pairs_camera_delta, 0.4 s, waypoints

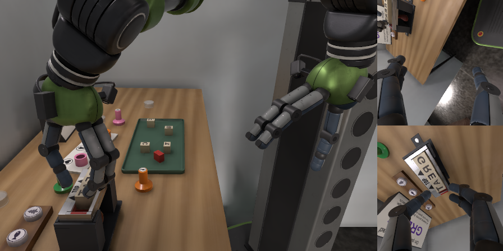R -156 79 396, 1 96 27, 92 9 -37, 34, tips 0 -26 146, 12 25 147, -12 25 147. L 155 37 414, -49 85 20, 78 32 54, 126, tips 0 75 145, 12 -74 147, -12 -74 147. Base. Camera 370, 2 -90 -44

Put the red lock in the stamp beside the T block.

R: position x=+29 y=-55 z=+56 rotation rx=-3.4 ry=+12.8 rz=+7.5 grip=-6 thumb thumb_x=+0 thumb_y=+5 thumb_z=-1 index index_x=+0 index_y=-3 index_z=+0 middle middle_x=+0 middle_y=-2 middle_z=+0 | L: position x=+0 y=+0 z=+0 | base forward=+0 left=+0 turn_left=+0.0
